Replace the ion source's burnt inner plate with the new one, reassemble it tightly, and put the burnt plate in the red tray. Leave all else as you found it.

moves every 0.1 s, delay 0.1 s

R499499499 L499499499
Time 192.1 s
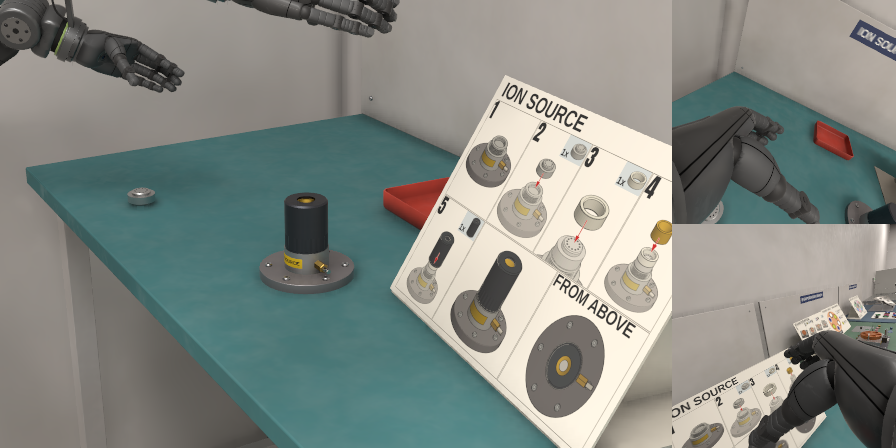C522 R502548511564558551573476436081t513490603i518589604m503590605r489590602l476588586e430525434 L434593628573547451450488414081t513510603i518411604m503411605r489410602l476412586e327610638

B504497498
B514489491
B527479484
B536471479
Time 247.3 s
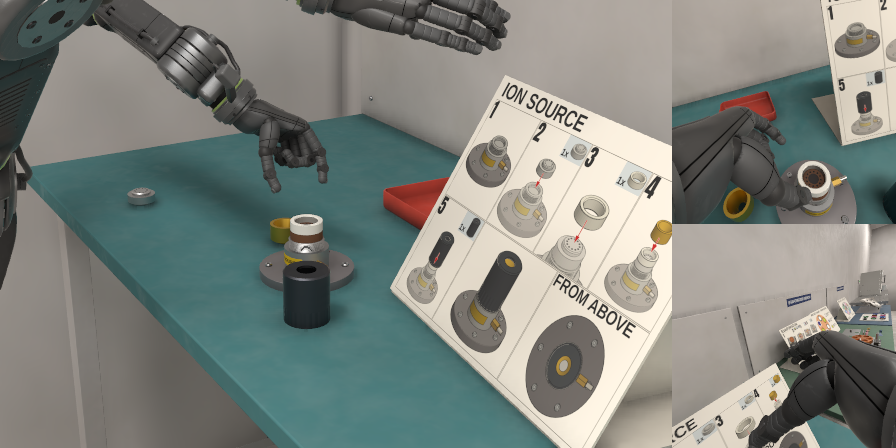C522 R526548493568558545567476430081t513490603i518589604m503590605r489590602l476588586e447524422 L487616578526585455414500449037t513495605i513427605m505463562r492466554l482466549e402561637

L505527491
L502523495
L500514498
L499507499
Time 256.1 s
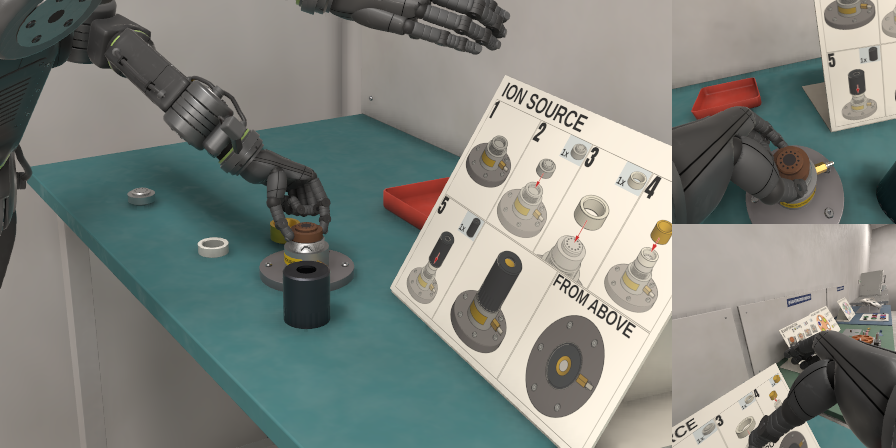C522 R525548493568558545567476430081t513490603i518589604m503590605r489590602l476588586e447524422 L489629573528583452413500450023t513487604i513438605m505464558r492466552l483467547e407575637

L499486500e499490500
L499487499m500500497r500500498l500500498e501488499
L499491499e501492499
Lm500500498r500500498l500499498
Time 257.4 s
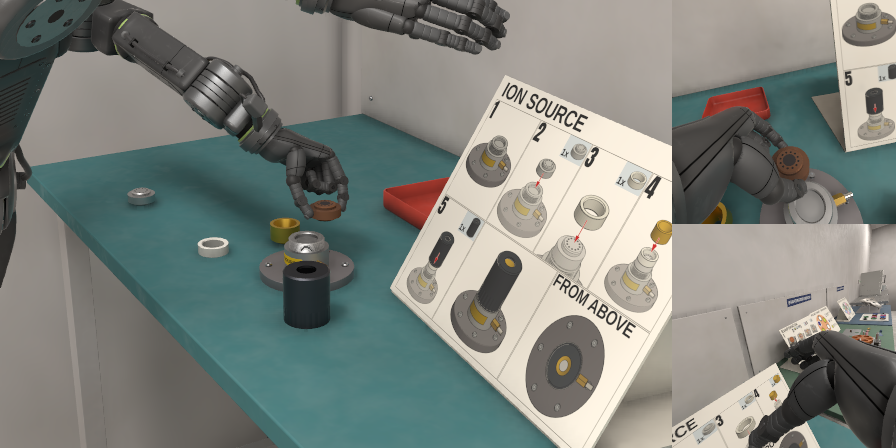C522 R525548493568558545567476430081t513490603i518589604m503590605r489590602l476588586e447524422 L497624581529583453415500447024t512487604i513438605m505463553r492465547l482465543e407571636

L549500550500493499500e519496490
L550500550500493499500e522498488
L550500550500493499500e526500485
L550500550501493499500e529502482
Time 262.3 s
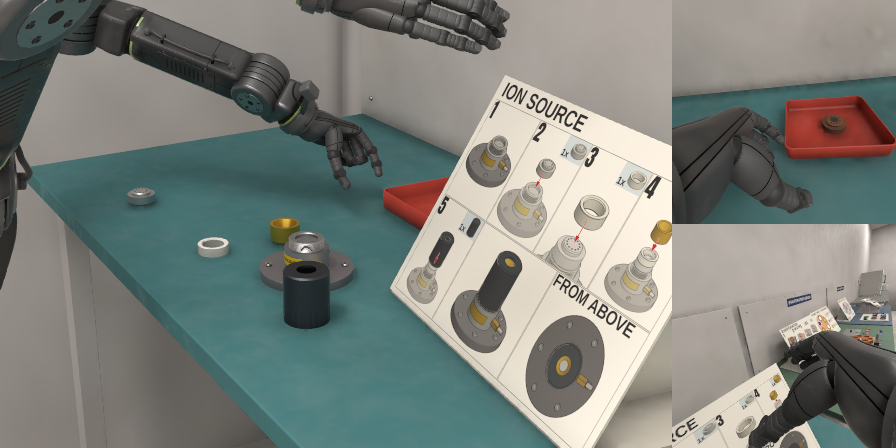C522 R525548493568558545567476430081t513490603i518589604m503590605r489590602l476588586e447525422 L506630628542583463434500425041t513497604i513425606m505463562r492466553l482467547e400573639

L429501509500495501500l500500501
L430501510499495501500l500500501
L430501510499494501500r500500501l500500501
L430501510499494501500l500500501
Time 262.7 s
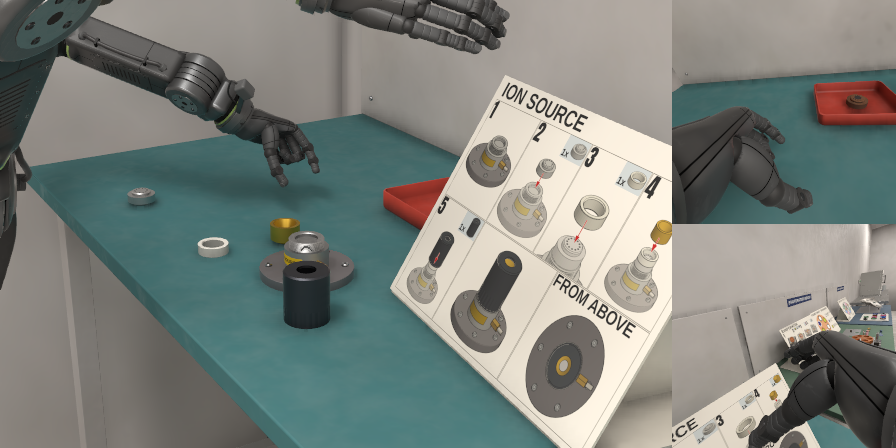C522 R525548493568558545567476430081t513490603i518589604m503590605r489590602l476588586e447525422 L482630632544583466439501421041t513497604i513424606m505463563r492466555l482467549e377575643

L430501510500495501500
L430501510500495501500l501500501
L430501510500495500500
L430500509500495500500
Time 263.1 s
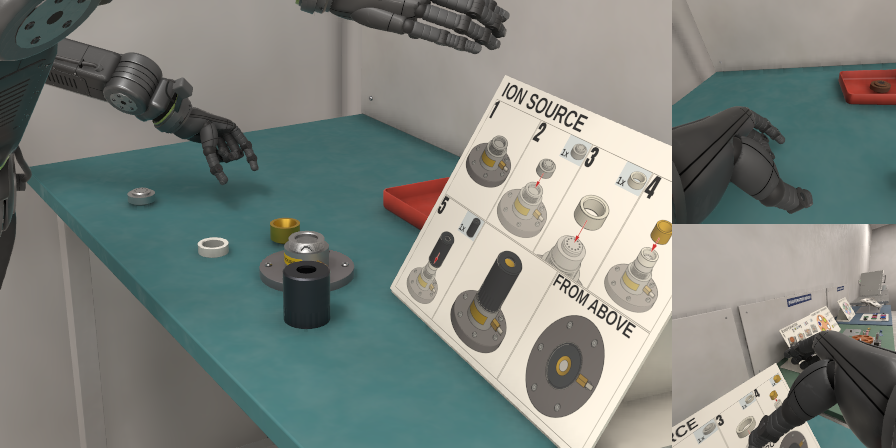C522 R525548493568558545567476430081t513490603i518589604m503590605r489590602l476588586e447525422 L459631636547583469444500417041t513497604i513424606m505463563r492466555l482467550e352580639

L430500510500495501500e429515457
L429501510500494501500e434511451
L432502509500494501500
L444509507
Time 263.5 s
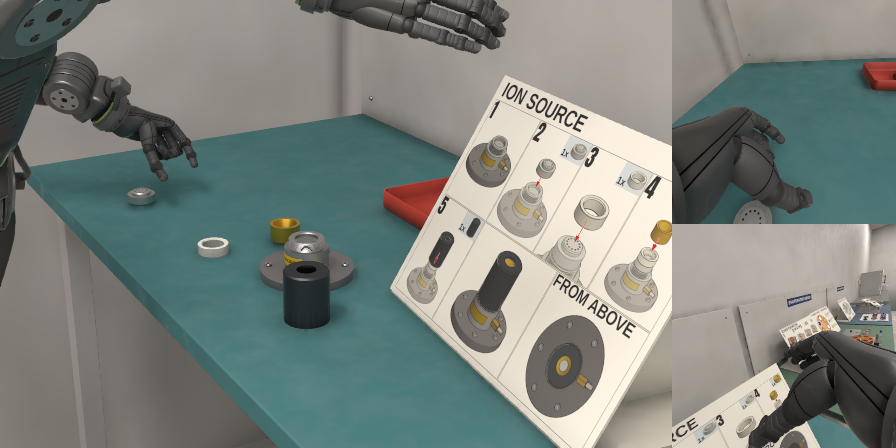C522 R525548493568558545567476430081t513490603i518589604m503590605r489590602l476588586e447524422 L436631639549583472450500414041t513497604i513424606m505463563r492466556l482467550e328585626

L460513506500497501500
L478512503
L490507502
L496503500500500500500
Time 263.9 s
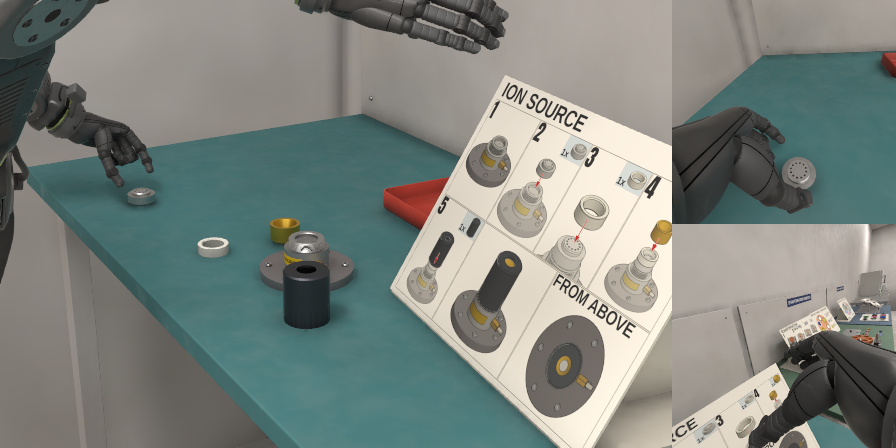C522 R525548493568558545567476430081t513490603i518589604m503590605r489590602l476588586e447524422 L421634641549583474453500411041t513497604i513424606m505463563r492466556l482467550e316584614

hold
hold
hold
hold
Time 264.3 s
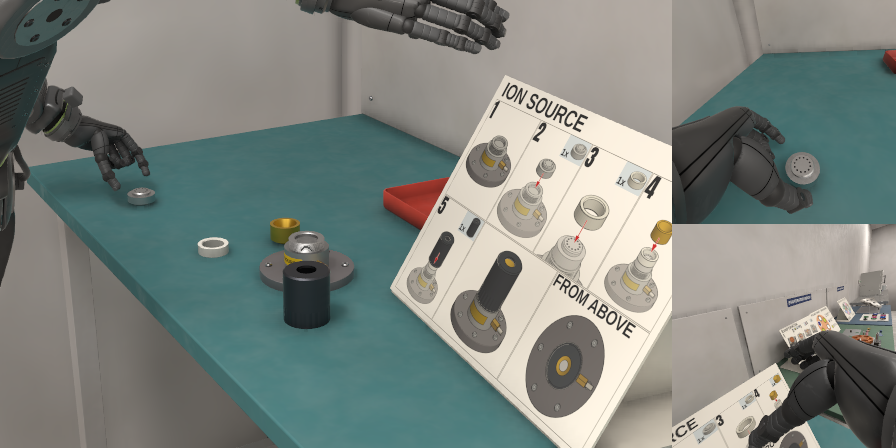C522 R525548493568558545567476430081t513490603i518589604m503590605r489590602l476588586e447524422 L420635642549583474453500411041t513497604i513424606m505463563r492466556l482467550e316584614

L500499500
L501499500
hold
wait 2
L505506497t500498500i500502500
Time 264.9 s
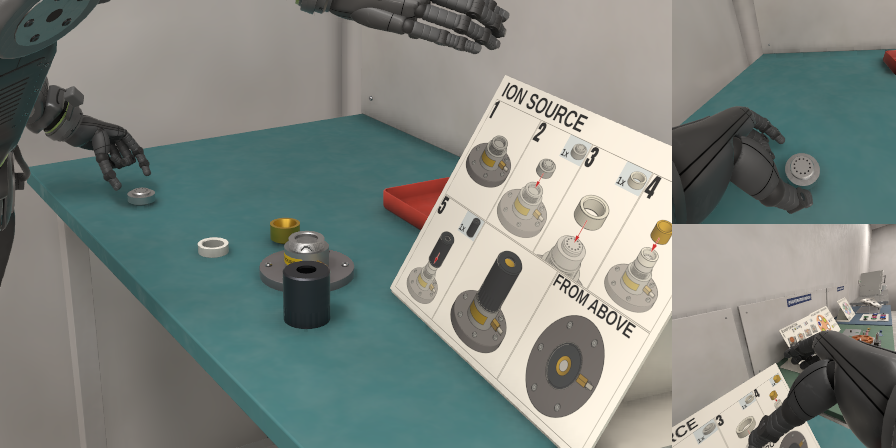C522 R525548493568558545567476430081t513490603i518589604m503590605r489590602l476588586e447524422 L420635642549583474453500411041t513497604i513424606m505463563r492466556l482467550e316584614

L510512495
L510517495t500492500i500507500m500500499r500500499l500500499
L507517497t500497500i500503500m499500500r500499500l499500500
L503511498t500494500i500506500m500500499r500500499l500500499
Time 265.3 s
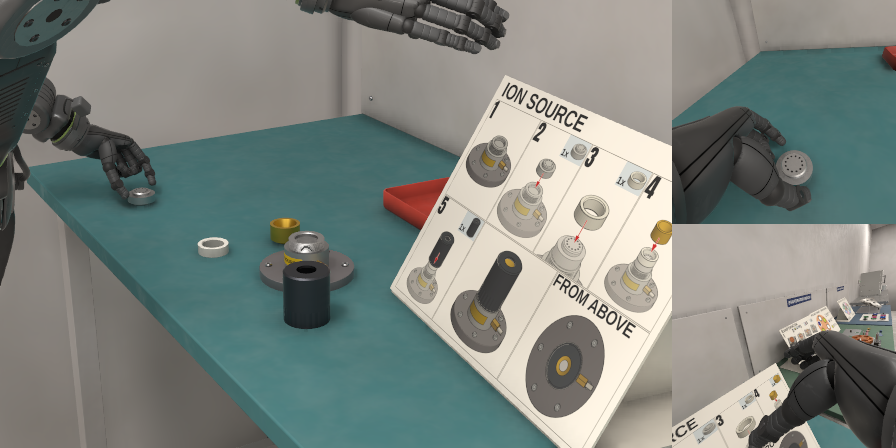C522 R525548493568558545567476430081t513490603i518589604m503590605r489590602l476588586e447524422 L423639641549583474453500411034t513493604i513429606m505463562r492466555l482467550e318586616

Lt500501500i500499500m500500501r500500501l500500501
L500501499
hold
hold
Lm500500499
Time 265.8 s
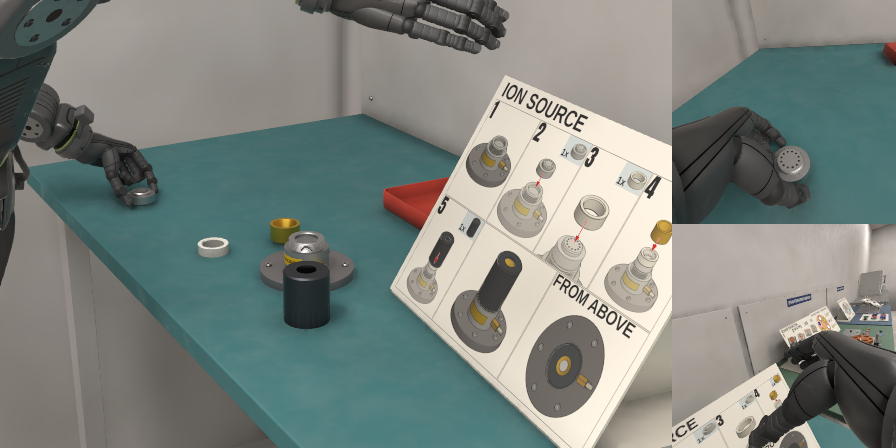C522 R525548493568558545567476430081t513490603i518589604m503590605r489590602l476588586e447524422 L424641641549583474453500411034t513493604i513429606m505463563r492466556l482467550e319587617

Lt500495500i500504500r500500499
hold
Lt500495500i500504500
Lt500496500i500505500
Lt500496500i500505500
Lt500496500i500505500
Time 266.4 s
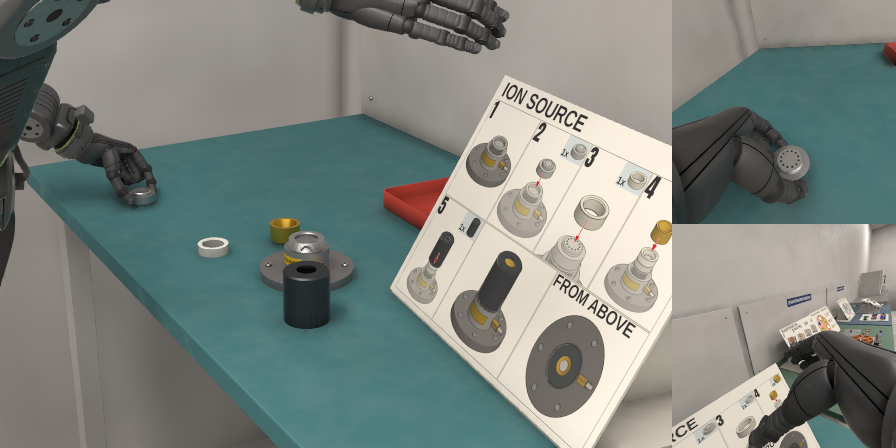C522 R525548493568558545567476430081t513490603i518589604m503590605r489590602l476588586e447524422 L424641640549583474453500411026t513487605i513435606m505463562r492466555l482467550e319587617

Li500505499l500500499
Lt500489498i501511498m500500498r500500498l500500498
Lt501482496i502517496m500500497l501500498
Lt501482496i502517496r500500497l501499498
L499497499t501481496i502519496m500500497l501499498
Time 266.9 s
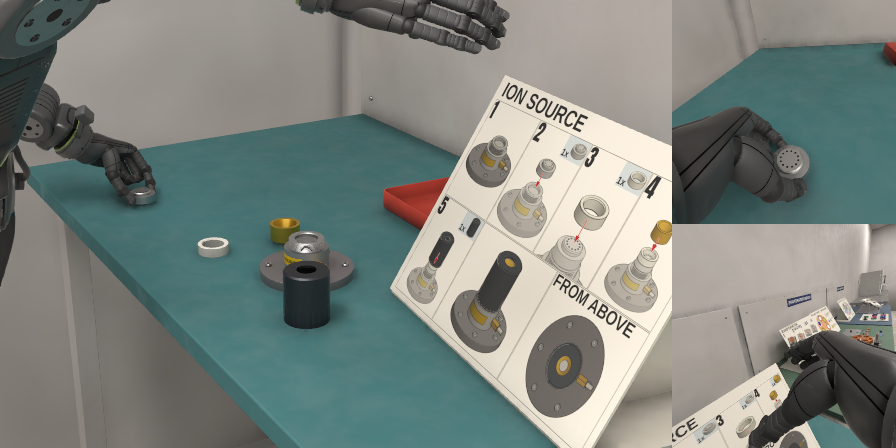C522 R525548493568558545567476430081t513490603i518589604m503590605r489590602l476588586e447524422 L424641641549583474453500411023t513486604i513437605m505463560r492466554l482467548e319587617

L499494499r500500498
L499490499m500500497r500500498l500500498
L499487499t502481496r500500498
L500487499
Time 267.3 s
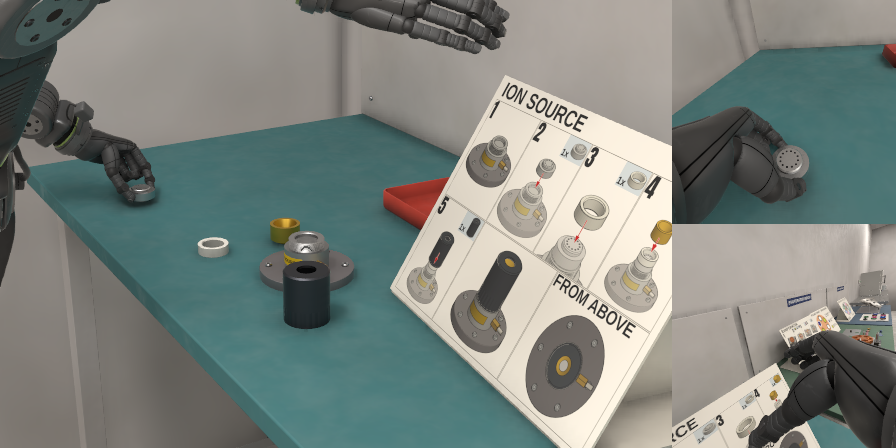C522 R525548493568558545567476430081t513490603i518589604m503590605r489590602l476588586e447524422 L424639641549583474453500411023t512485604i512437605m505463557r492466551l482466546e319587617

L500491499m500500498r500500498l500500498
hold
hold
Lm500499498r500499499l500499499
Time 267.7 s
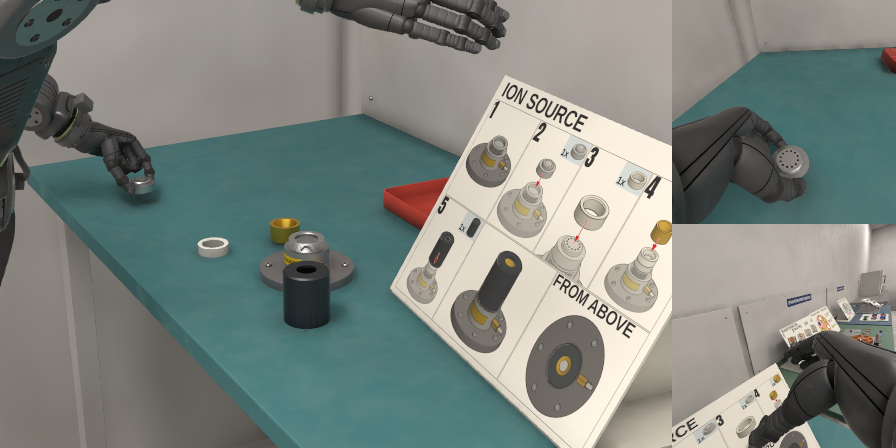C522 R525548493568558545567476430081t513490603i518589604m503590605r489590602l476588586e447524422 L424637640549583474453500411023t513486604i512437605m505463554r492466548l482466544e319585617

hold
L501498497
L511496488500503500500e506505506
L523493476500506500500r500499499l500499499
L536490463500509500500
L544489455500511500500
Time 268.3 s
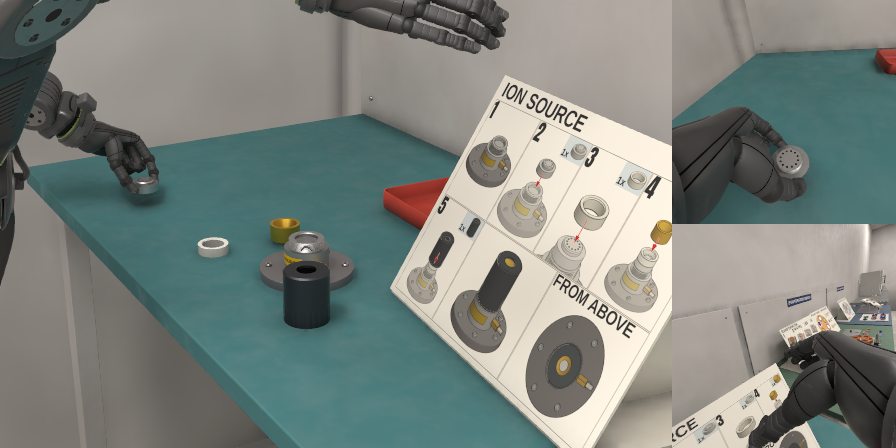C522 R525548493568558545567476430081t513490603i518589604m503590605r489590602l476588586e447524422 L427636637549583473451500413023t513485604i512437605m505462553r492465548l482465543e321587619

L548487450500512500500
L549487449500512500500
L549487448500512500500
L549487448500512499500
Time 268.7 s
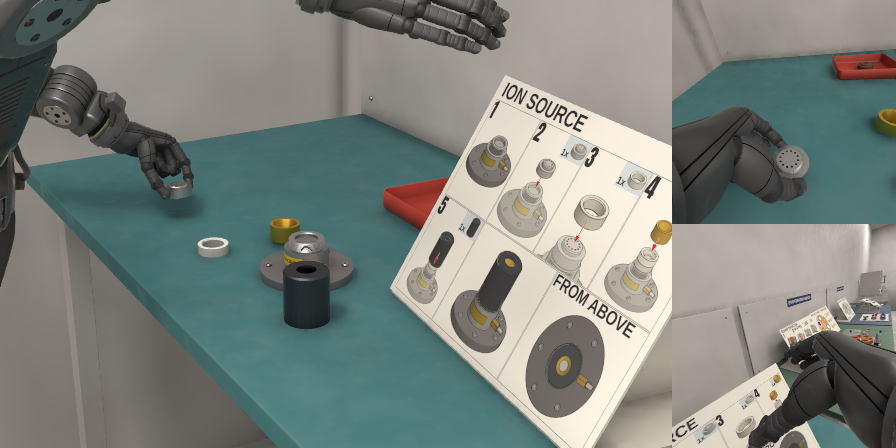C522 R525548493568558545567476430081t513490603i518589604m503590605r489590602l476588586e447524422 L442632622544583467440500420023t513486604i512437605m505462553r492465547l481464543e335585631

L549487448500512499500
L549487448500513499500
L550487447500513500500
L550487447500513500500
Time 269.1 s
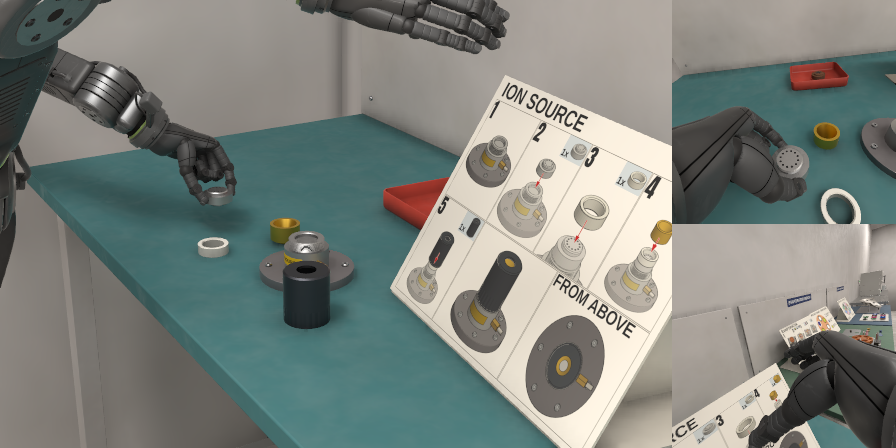C522 R525548493568558545567476430081t513490603i518589604m503590605r489590602l476588586e447524422 L459629604539583461430500429023t513486604i512437605m505462553r492465547l481464543e361577642

L550487448500512500500e581478497
L549487448500512499500e576479490
L548487449499512499500e572481483
L544489453499511499500e563485480
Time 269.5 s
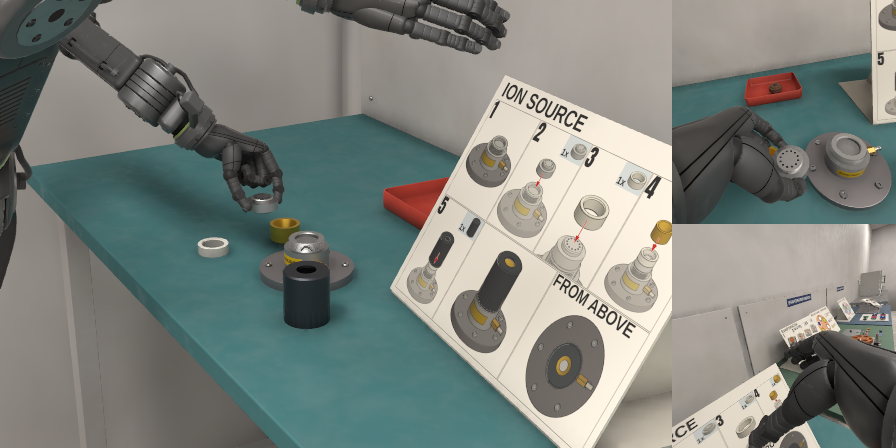C522 R526548493568558545567476430081t513490603i518589604m503590605r489590602l476588586e447524422 L476625587533583456420500440023t513486604i512437605m505462553r492465547l481464543e389570642

L533499466500508499500
L519511479500505499500
L508513491
hold
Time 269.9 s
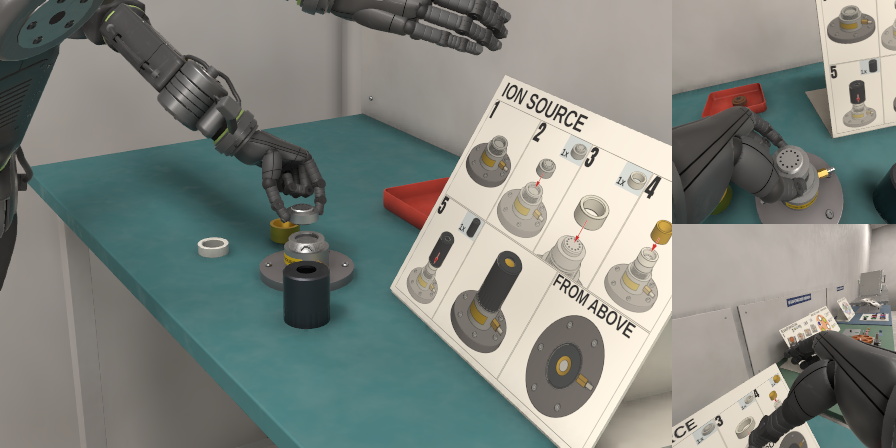C522 R526548493568558545567476430081t513490603i518589604m503590605r489590602l476588586e447525422 L488624574528583452414500449023t513486604i512437605m505462553r492465547l481464543e406567636

hold
hold
hold
hold
hold
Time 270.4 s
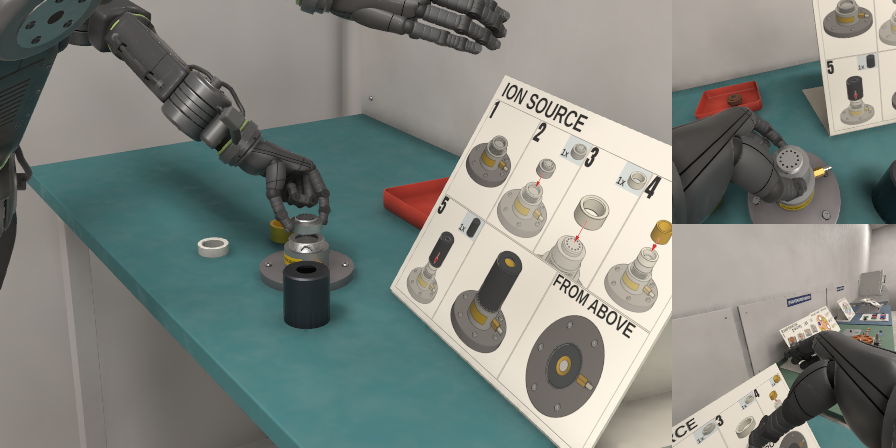C522 R525548493568558545567476430081t513490603i518589604m503590605r489590602l476588586e447525422 L489626573528583452414500449023t513486604i512437605m505462553r492465547l481464543e408568636

L499499501
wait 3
L499503500
L498506500
L498508500
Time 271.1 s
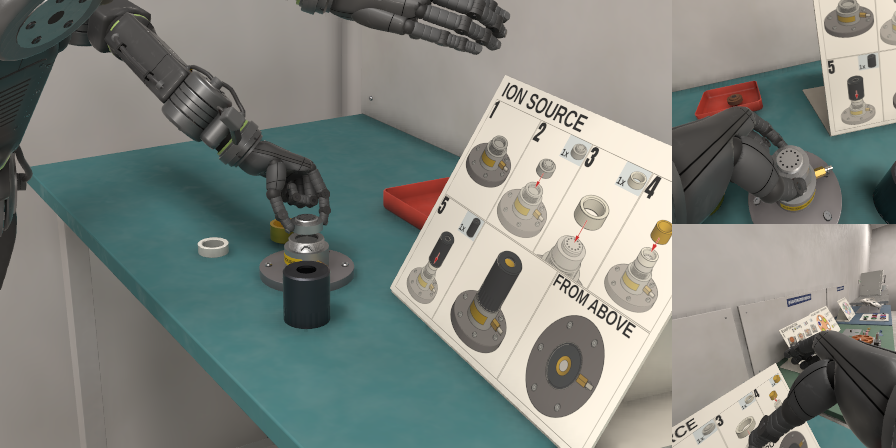C522 R525548493568558545567476430081t513490603i518589604m503590605r489590602l476588586e447525422 L489627573528583452414500449023t513486604i512437605m505462553r492465547l481464543e408569636

L498508500
L499506500
hold
hold
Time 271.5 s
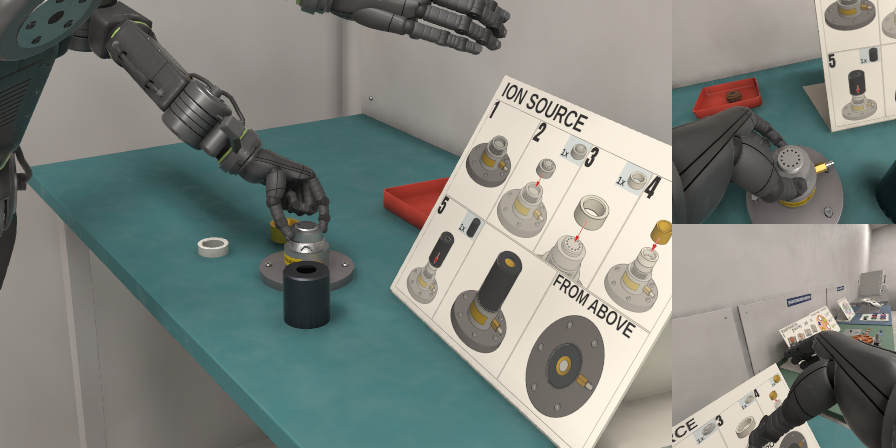C522 R525548493568558545567476430081t513490603i518589604m503590605r489590602l476588586e447525422 L489629573528583452414500449023t514486604i512437605m505462553r492465547l481464543e408570636

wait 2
Lt500490499i501510499
L499499500t499500500i500501500
L499498500t500501500i500499500
L499495500t500501500i500499500
L499482499t500502500i500498500
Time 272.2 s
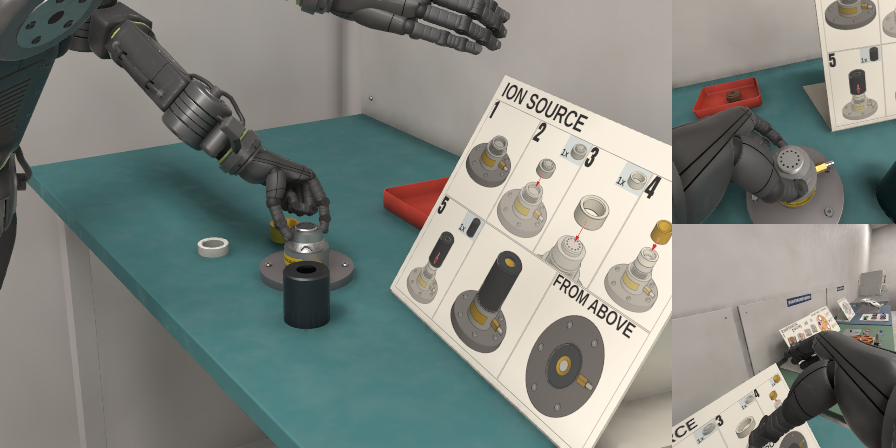C522 R526548493568558545567476430081t513490603i518589604m503590605r489590602l476588586e447525422 L489629573528583452414500449026t513488605i512435606m505462553r492465547l481464543e408571636

L497469501t500502500i500498500e493479500
L486465507t500508500i500492500m500501504r500500502l500501503
L472471516501501501500t500508500i500490500m500500505r500501503
L459489524m500500505r500502504l500501503
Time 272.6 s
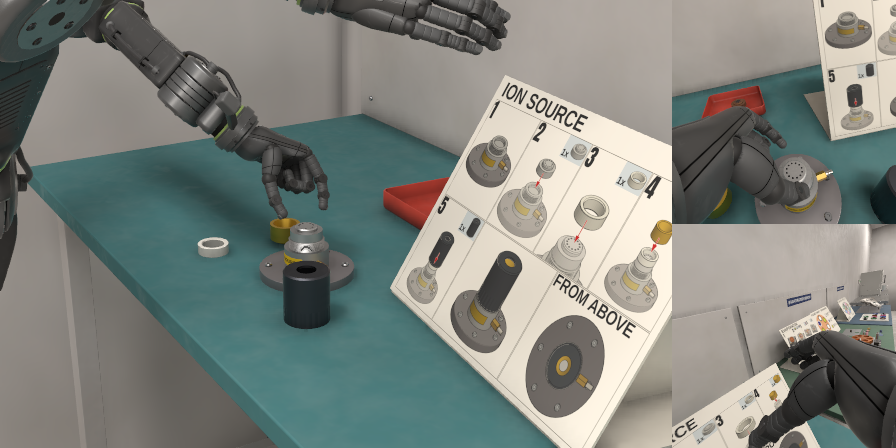C522 R526548493568558545567476430081t513490603i518589604m503590605r489590602l476588586e447525422 L487621574529583452414500449034t513493605i512430606m505463555r492465548l481465544e405566636

L452506529502502501500m500500505r500501505l501502503
L448518532502502501500m500501504l501502503e436517514
L447522532502502502500m500501503r500499503l500500502e430521511
L446524531502502502500m500500502r500500502l500500501e427527504
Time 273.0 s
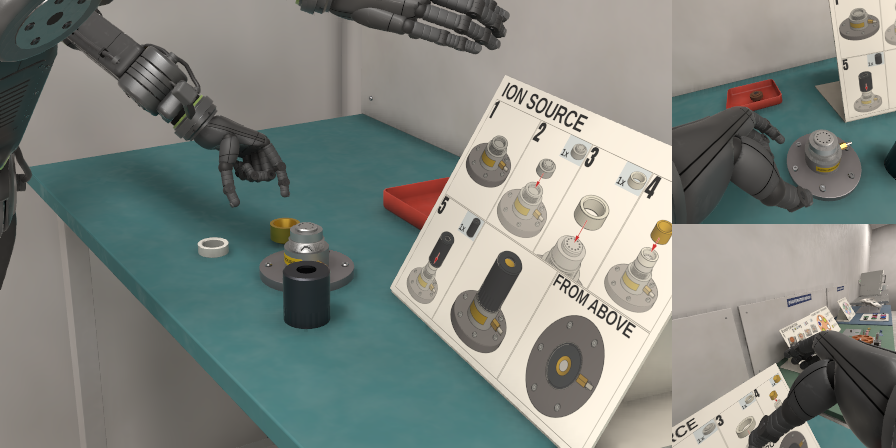C522 R525548493568558545567476430081t513490603i518589604m503590605r489590602l476588586e447525422 L471622584527584453413501451040t513497605i512424606m505463561r492466554l482467548e387567642

L449526529502502502500l500500501
L462529522
L477530513l500500501
L490523505
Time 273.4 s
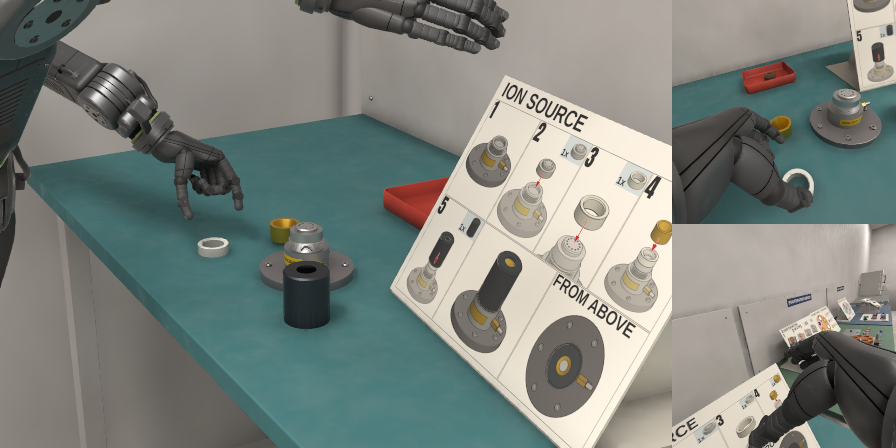C522 R525548493568558545567476430081t513490603i518589604m503590605r489590602l476588586e447525422 L456631593525585454412500452041t513497605i512424606m505463562r492466555l482467549e364576642

L497513501
hold
hold
hold
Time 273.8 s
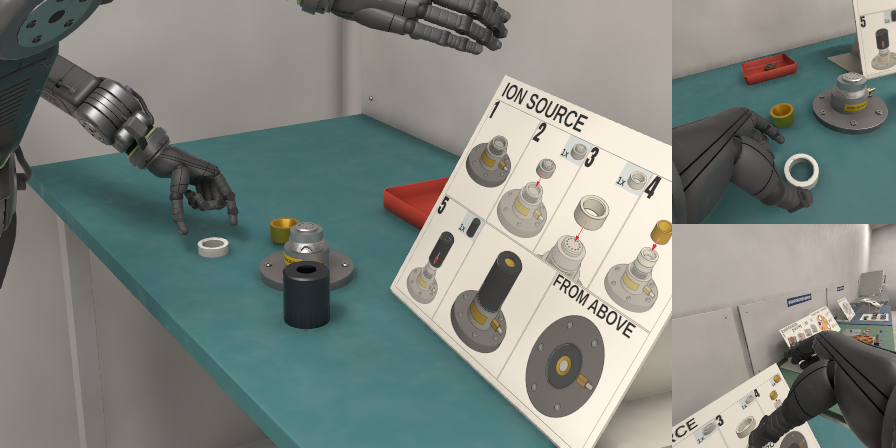C522 R526548493568558545567476430081t513490603i518589604m503590605r489590602l476588586e447525422 L455635594525586454412500452041t513497605i512424606m505463562r492466555l482467550e362578642

hold
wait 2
L500500499
hold
hold
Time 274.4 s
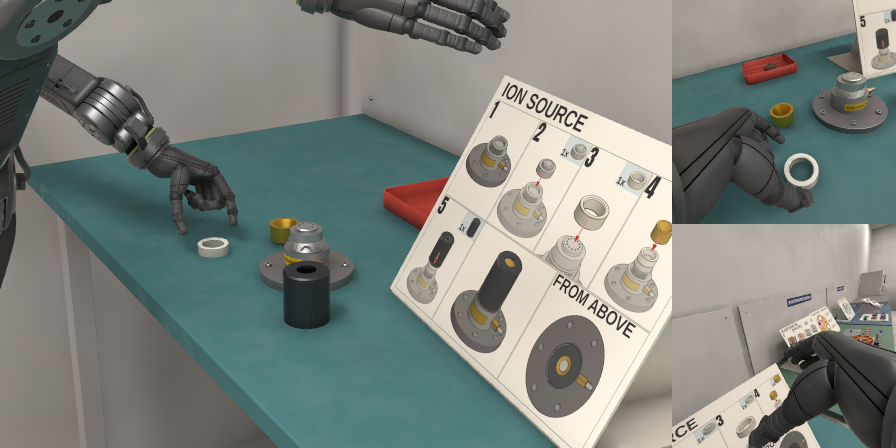C522 R525548493568558545567476430081t513490603i518589604m503590605r489590602l476588586e447525422 L455635594524586454412500452041t513497605i512424606m505463562r492466555l482467550e362578642

L499499499
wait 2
L502506495t499496500i500503500
L504512492
L505516492i500503500
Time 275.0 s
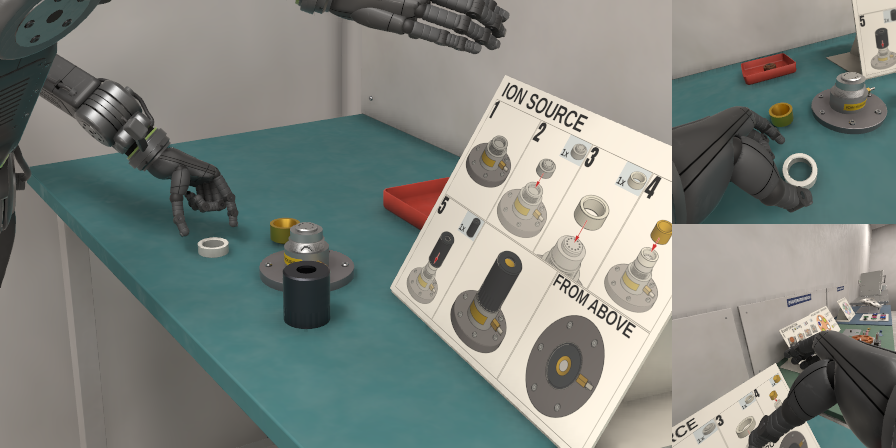C522 R525548493568558545567476430081t513490603i518589604m503590605r489590602l476588586e447525422 L455636593524586454412500452038t513495605i512426606m505463562r492466555l482467550e362578642

L503516495t500498500
L501511497t501492500i501508500m500500498r500500499l501500499
Lt500501500i501500500m500501500r499500500l501500500
L499501499t501494500i501507500m500500499
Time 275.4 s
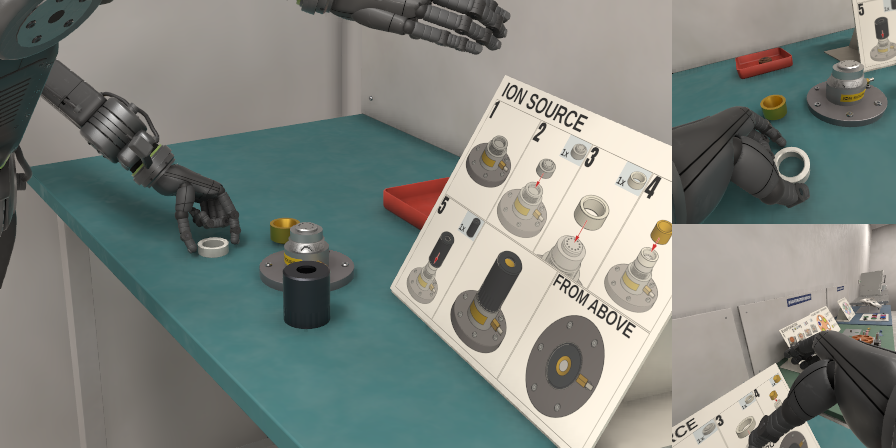C522 R526548493568558545567476430081t513490603i518589604m503590605r489590602l476588586e447525422 L457641592524586454412500452030t513490605i513431606m505463561r492466555l482467549e368579643

Lt500503500i500497500m500500501r500500501l500500501
Lt500503500
hold
Lt500496500i500503500
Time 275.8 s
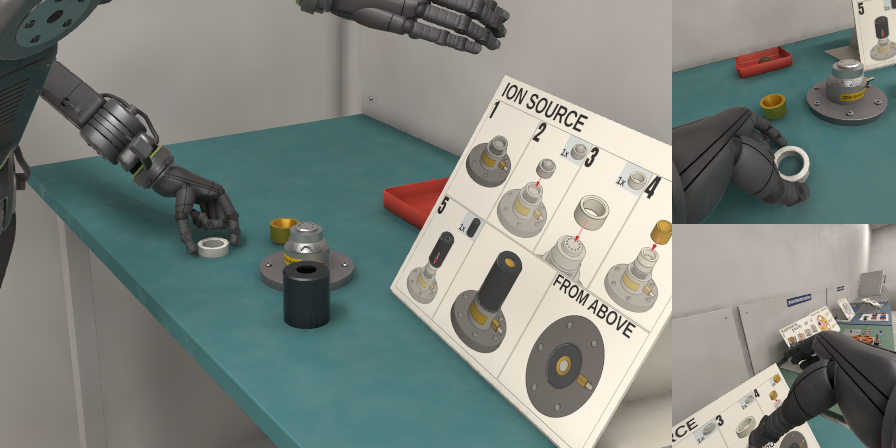C522 R525548493568558545567476430081t513490603i518589604m503590605r489590602l476588586e447525422 L457642592524586454412500452033t513492605i513429606m505463562r492466556l482467550e368579643

Lt500496500i500503500
Lt500496500i500503500
Lt500496500i500504500
Li500505500
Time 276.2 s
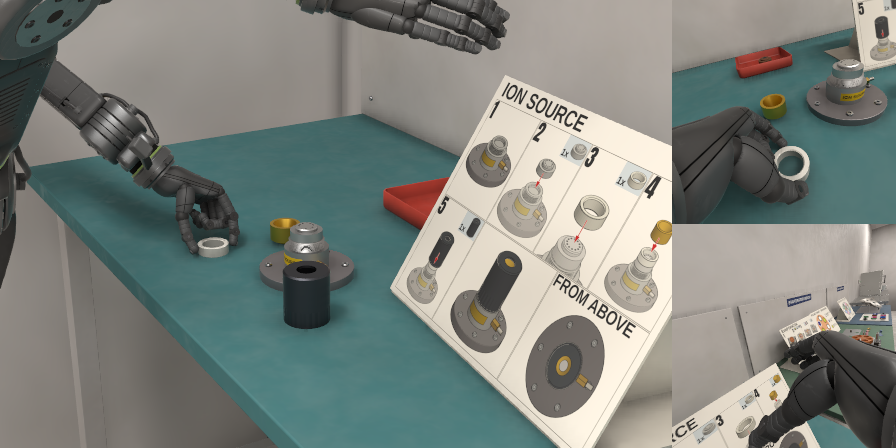C522 R525548493568558545567476430081t513490603i518589604m503590605r489590602l476588586e447525422 L457642592524586454412500452028t513488605i513432606m505463562r492466556l482467550e368579643

Lt500496500i500505500
Lt500500499i500502499
Lt500494499i500507499m500500499r500500499l500500499
Lt501488498i501512498m500500497r500500497l500500498
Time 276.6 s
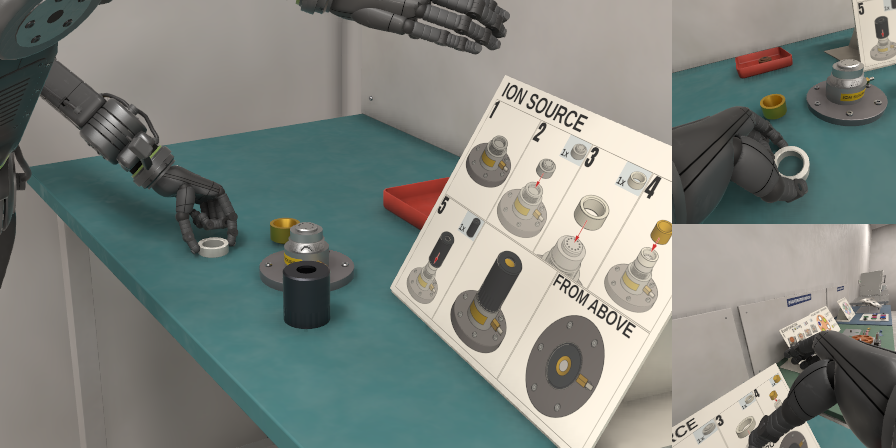C522 R525548493568558545567476430081t513490603i518589604m503590605r489590602l476588586e447525422 L457642592524586454412500452025t513487604i513436605m505463562r492466555l482467550e368579643

Lt501484497i501515497
Lm500500497l501500498
L499496499t501484497i501515497m500500497r500500498l501499498
L499492499r500500498
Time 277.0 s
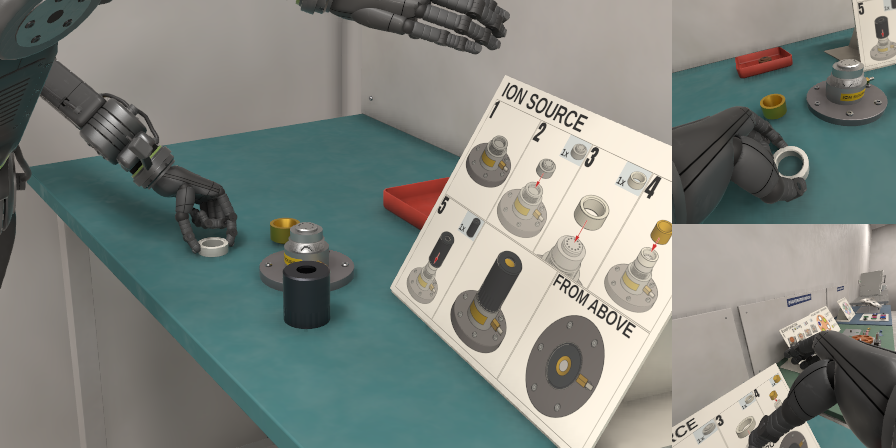C522 R525548493568558545567476430081t513490603i518589604m503590605r489590602l476588586e447525422 L457642592524586454412500452023t513485604i512437605m505463559r492466553l482467548e368579643

L499488500m500500497r500500498l500500498
L500486500
L500489500m500500498r500500498l500500498
Lm500500498r500500498
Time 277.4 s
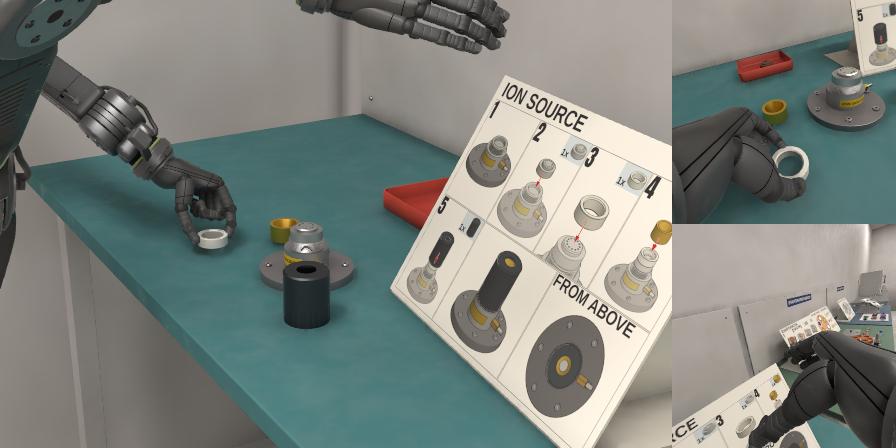C522 R525548493568558545567476430081t513490603i518589604m503590605r489590602l476588586e447525422 L457638592524586454412500452023t513485604i512437605m505463555r492466551l482467545e367578643

hold
hold
L500496499m500499499r500499499l500499499
L503483497
L509469493
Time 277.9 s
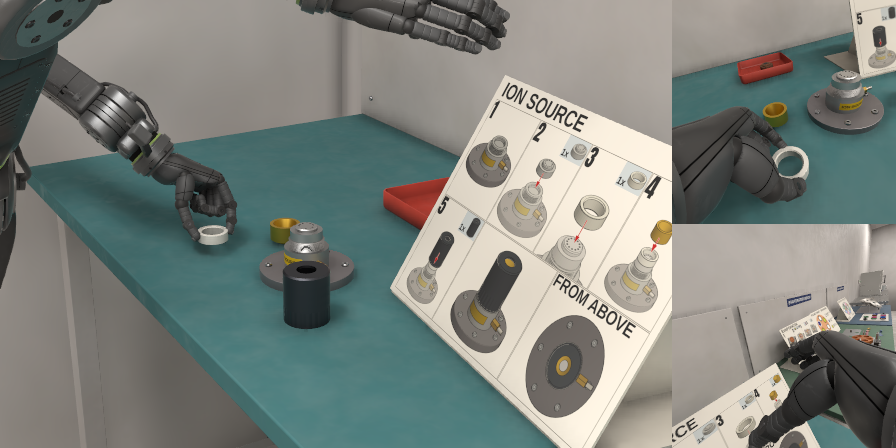C522 R525548493568558545567476430081t513490603i518589604m503590605r489590602l476588586e447525422 L457637592524586454412500452023t513485604i512437605m505463553r492466548l482466544e366577642

L524462484
L539463476500499500500t500484497r499499499
L550466470
L554468467500498500500
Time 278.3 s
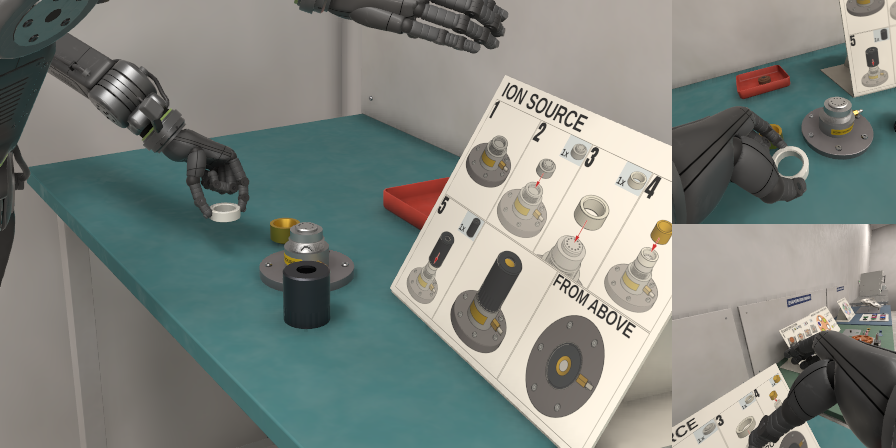C522 R525548493568558545567476430081t513490603i518589604m503590605r489590602l476588586e447524422 L463626588524586455412500452023t512485604i512437605m505462553r492465548l482465543e374573643

L554468467
L550471468500498499500
L539486475
L527504482
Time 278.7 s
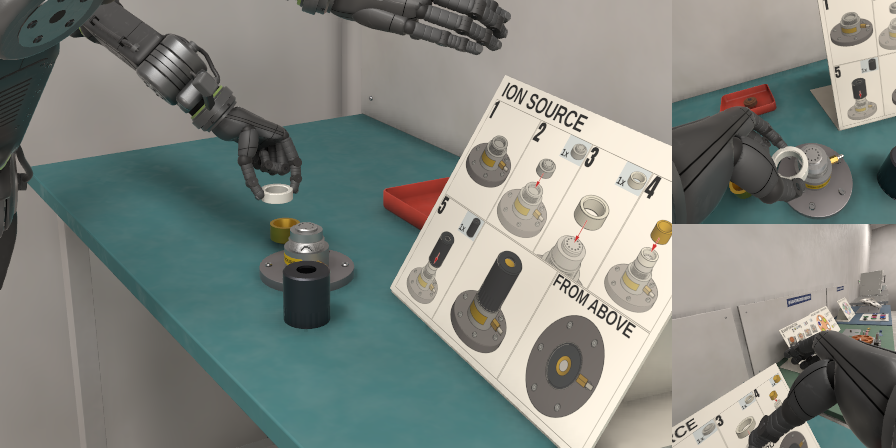C522 R526548493568558545567476430081t513490603i518589604m503590605r489590602l476588586e447524422 L484615576525586455413499450023t511485604i512437605m505462553r491465547l482465543e402564637

L515520491
L506526497
L500520499
L498511500
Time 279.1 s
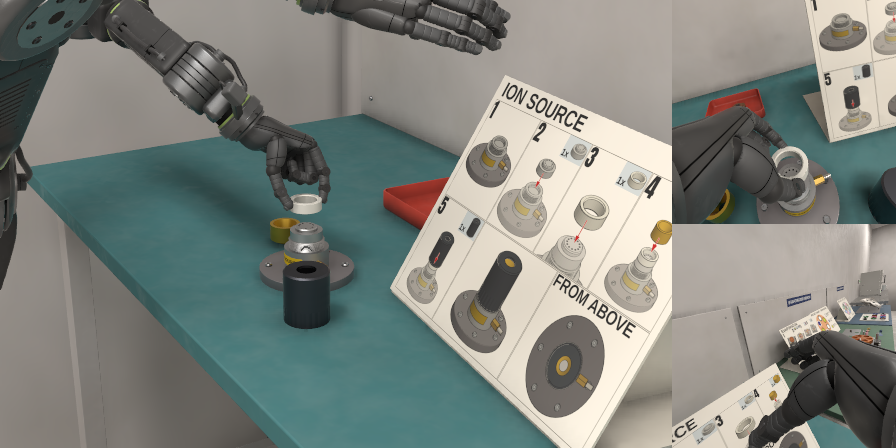C522 R526548493568558545567476430081t513490603i518589604m503590605r489590602l476588586e447525422 L489620573525586455413499450023t511485604i512437605m505462553r491465547l482465543e408567636

hold
hold
hold
hold
hold
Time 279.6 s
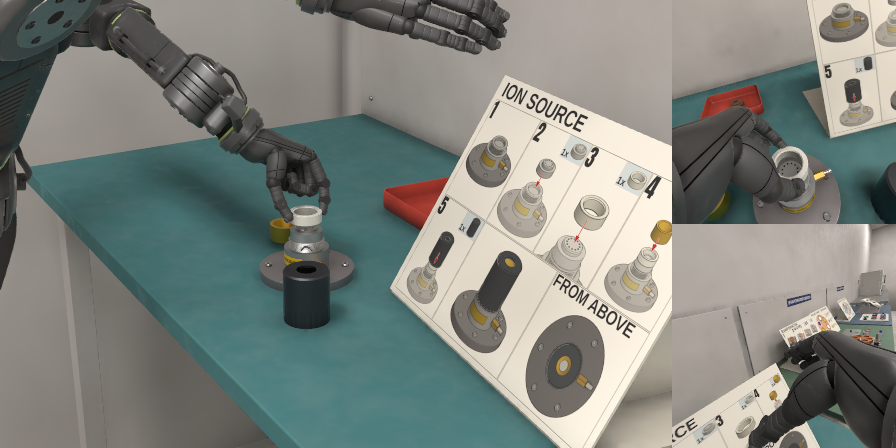C522 R526548493568558545567476430081t513490603i518589604m503590605r489590602l476588586e447525422 L489623573526586455413500450023t511485604i512437605m505462553r491465547l482465543e408569636

L499499501
Le501497499
hold
hold
Lt503484497r500499499
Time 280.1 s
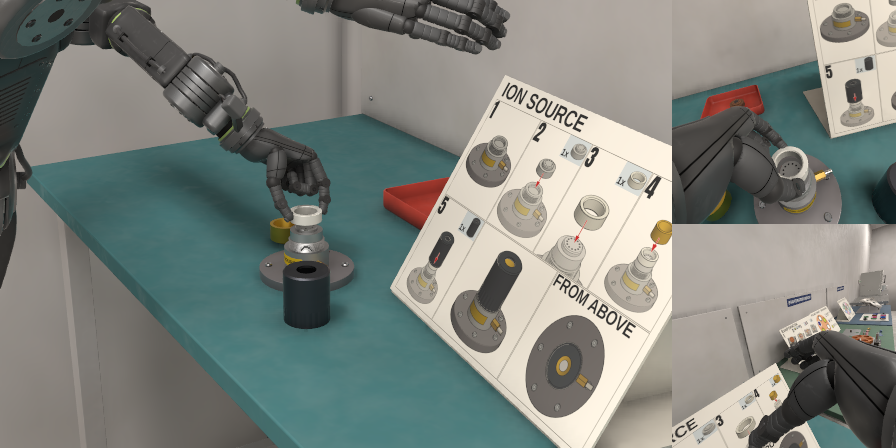C522 R525548493568558545567476430081t513490603i518589604m503590605r489590602l476588586e447524422 L489623573526586455414500450023t511485604i512437605m505462553r491465547l482465543e408568636

hold
hold
L499503500
L499506499
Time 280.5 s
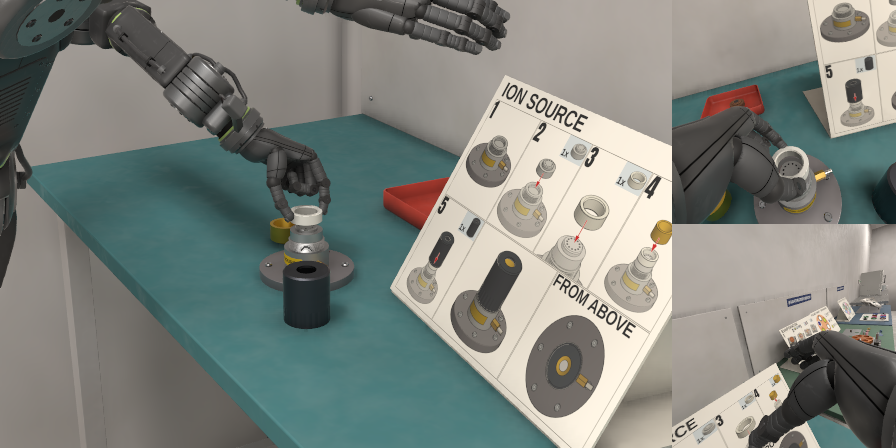C522 R525548493568558545567476430081t513490603i518589604m503590605r489590602l476588586e447524422 L489623573526586455414500450023t513485604i512437605m505462553r491464547l482465543e408568636

L499508499
L499508500
L499505500
L499503500
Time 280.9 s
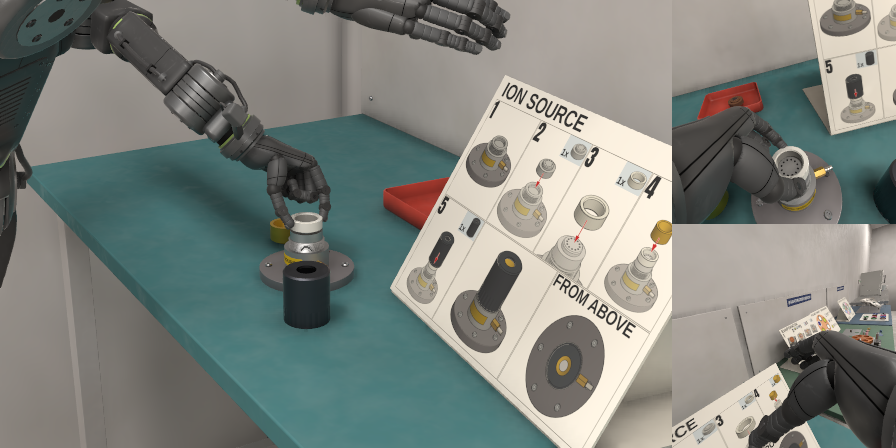C522 R526548493568558545567476430081t513490603i518589604m503590605r489590602l476588586e447524422 L489625573526586455414500450023t513485604i512437605m505462553r491464547l482465543e408570636

Lt500484497
hold
hold
L499499500t500492499i501508499
